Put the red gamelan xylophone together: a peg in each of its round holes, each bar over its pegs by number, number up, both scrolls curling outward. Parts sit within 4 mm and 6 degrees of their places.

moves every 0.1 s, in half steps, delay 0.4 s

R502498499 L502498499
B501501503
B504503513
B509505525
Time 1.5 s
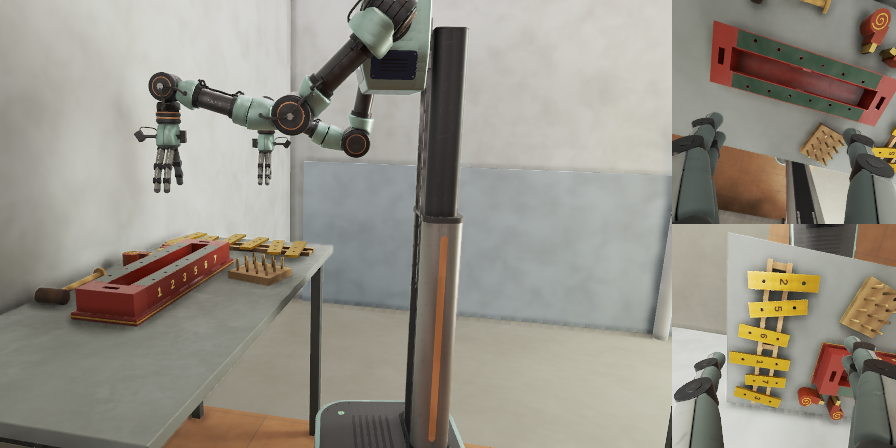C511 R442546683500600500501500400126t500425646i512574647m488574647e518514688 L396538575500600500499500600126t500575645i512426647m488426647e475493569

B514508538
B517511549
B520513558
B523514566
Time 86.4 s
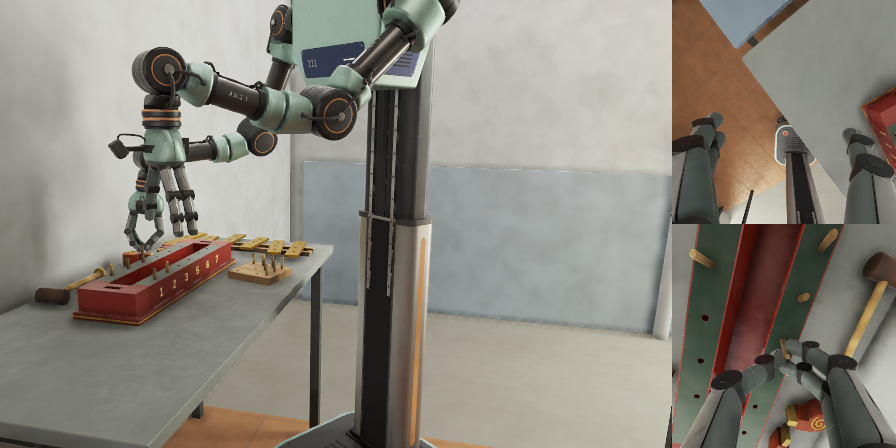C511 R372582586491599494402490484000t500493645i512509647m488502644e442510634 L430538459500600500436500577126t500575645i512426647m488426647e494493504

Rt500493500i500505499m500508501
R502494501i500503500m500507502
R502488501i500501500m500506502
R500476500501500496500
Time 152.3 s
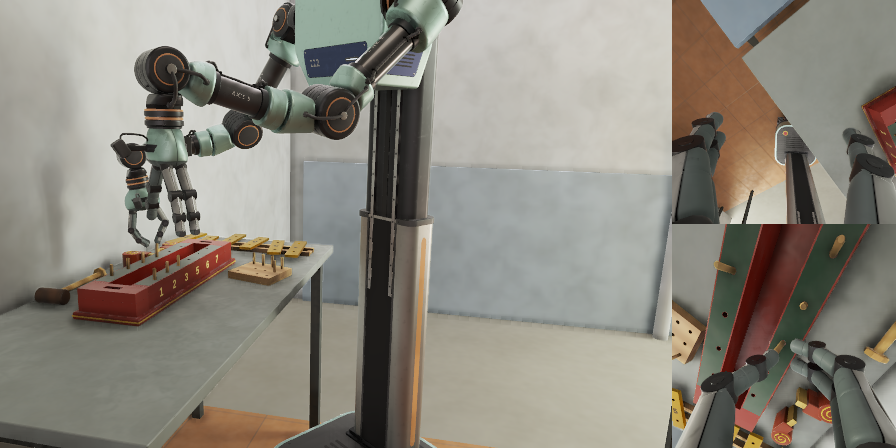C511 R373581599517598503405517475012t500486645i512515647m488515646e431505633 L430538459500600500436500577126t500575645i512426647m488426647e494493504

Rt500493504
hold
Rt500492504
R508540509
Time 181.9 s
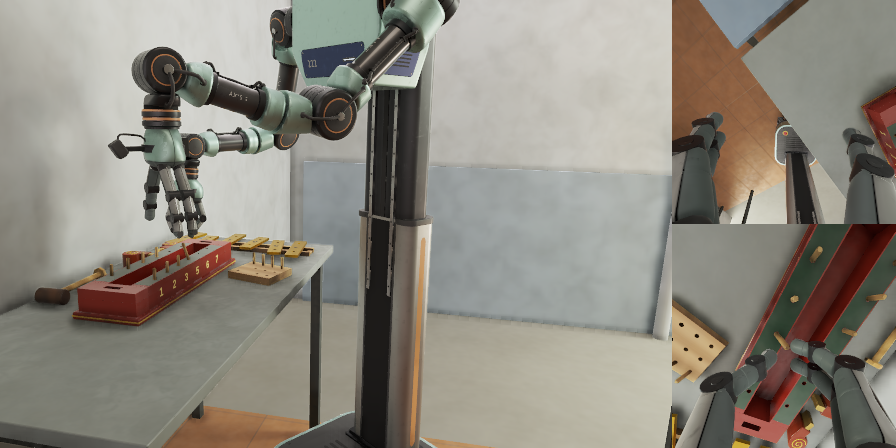C511 R396575596495600492406492467014t500484646i512515647m488514646e456506656 L429538459500600500436500577126t500575645i512426647m488426647e494493504

R478502496
R484508497
R492514498
R498516499
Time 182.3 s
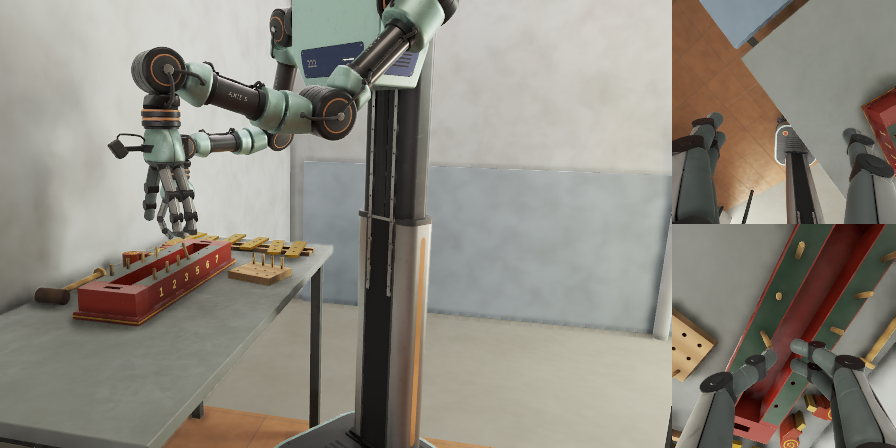C511 R390575595495600492406492467014t500484646i512515647m488514646e452507653 L429538459500600500436500577126t500575645i512426647m488426647e494493504

R502518501
R502518501
R504516501
R506508500
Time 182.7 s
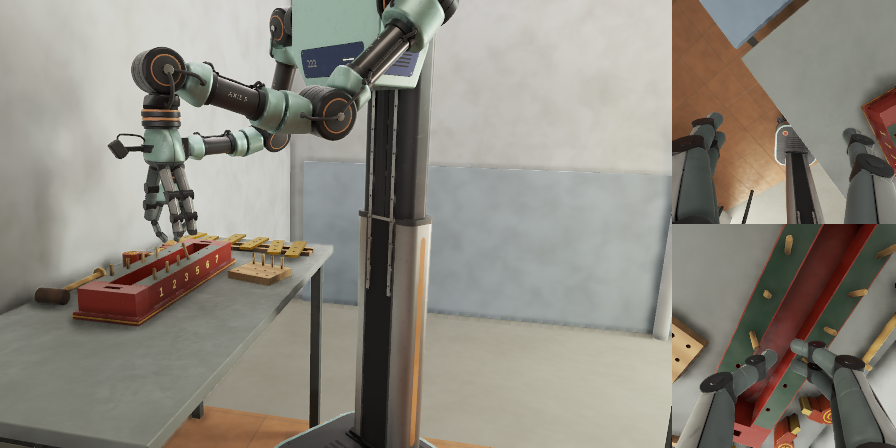C511 R388578594495600492406493467014t500484646i512515647m488514646e451508650 L429538459500600500436500577126t500575645i512426647m488426647e494493504

R511500499
R511498499
R513498500
R513498498
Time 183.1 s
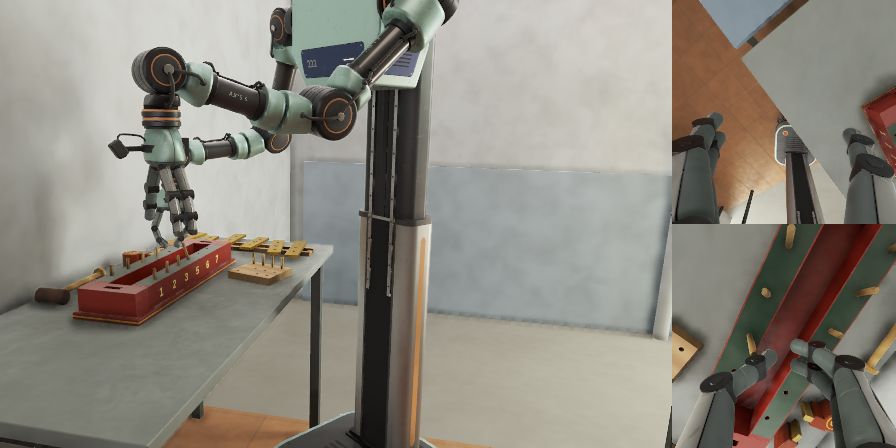C511 R388582594495600492406492467014t500484646i512515647m488514646e452508649 L429538459500600500436500577126t500575645i512426647m488426647e494493504

R515496498
R515496498t500496501
R513498498
R511498499
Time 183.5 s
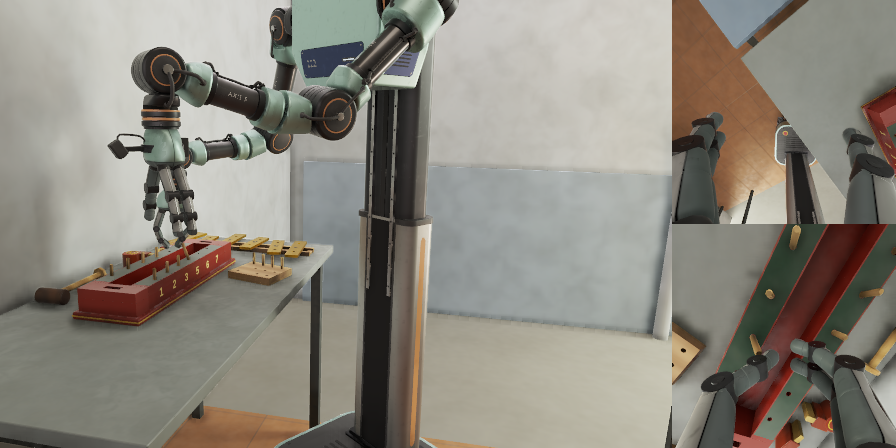C511 R389582594495600492406492467011t500486645i512515647m488514646e453509649 L429538460500600500436500577126t500575645i512426647m488426647e494493504

R511498499t500497501
hold
R502498501
Rt500501500
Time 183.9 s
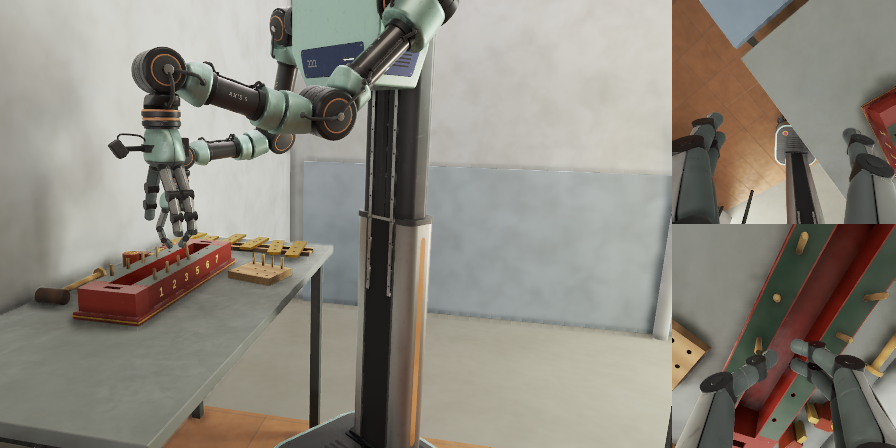C511 R392581594495600492406492467013t500484645i512515647m488514646e455509650 L429538459500600500436500577126t500575645i512426647m488426647e494493504

hold
hold
R502486501
R502476501
R502470501
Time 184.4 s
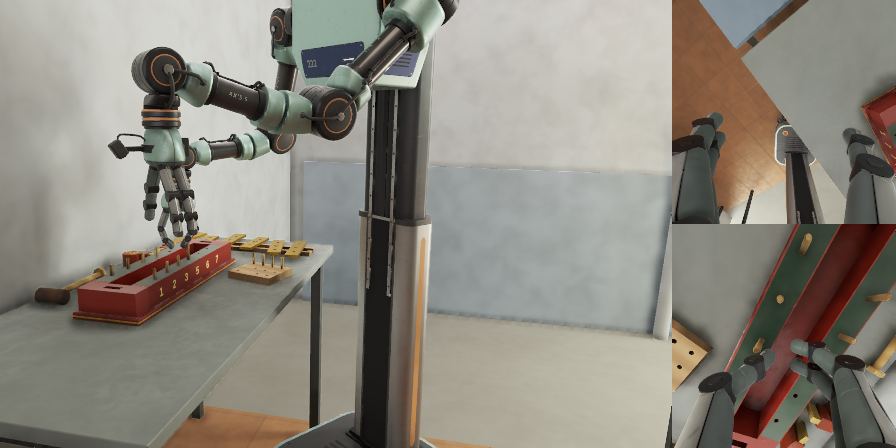C511 R392581594495600492406492467014t500483646i512515647m488514646e455509650 L429538459500600500436500577126t500575645i512426647m488426647e494493504

R504472499
R511478503
R517484505
R523490507
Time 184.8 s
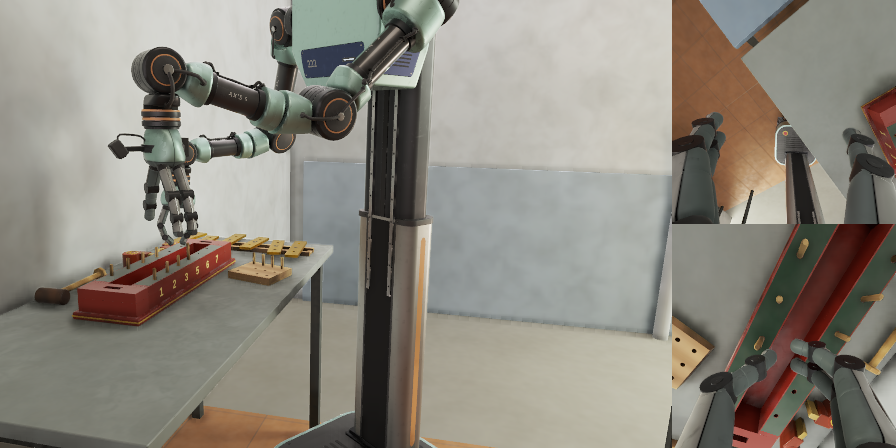C511 R392578594495600492406492467014t500484646i512515647m488514646e454508651 L429538459500600500436500577126t500575645i512426647m488426647e494493504

R527496508
R526498510
R522498509
R515498505
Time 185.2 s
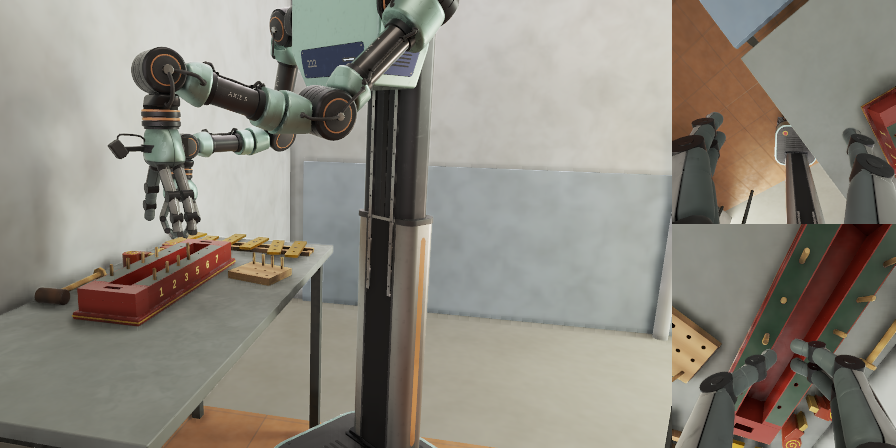C511 R395574595495600492406492467014t500484646i512515647m488514646e455507654 L429538459500600500436500577126t500575645i512426647m488426647e494493504

hold
hold
hold
hold
